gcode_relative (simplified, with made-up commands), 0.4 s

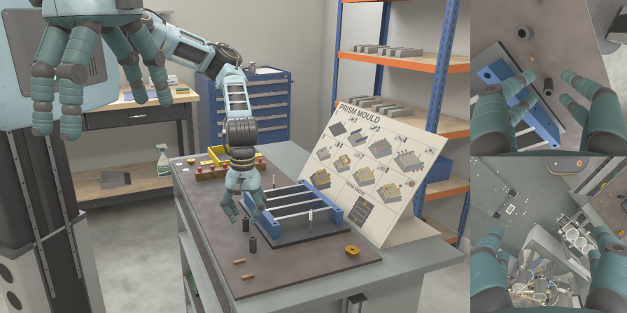R 429 -195 456, 0 0 -100, 0 100 0, 112, tips 19 -66 131, 19 66 131, -19 66 131, -19 -66 131. L 356 247 68, 0 0 -100, -96 -27 0, 31, tips 19 24 131, 19 -24 131, -19 -23 131, -19 23 131. Base. Camera 709 -457 539, -44 82 -37, 89 46 -3

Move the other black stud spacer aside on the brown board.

T2 G91 G1 X-0.4 Y0.3 Z-16.2 A0.0 B0.0 C0.0 S28.7
T2 M100 (thumb) 0.0 0.7 0.8
T2 M100 (index) 0.0 -1.2 1.3
T2 M100 (middle) 0.0 -2.6 1.3
T2 M100 (ring) 0.0 2.6 1.3
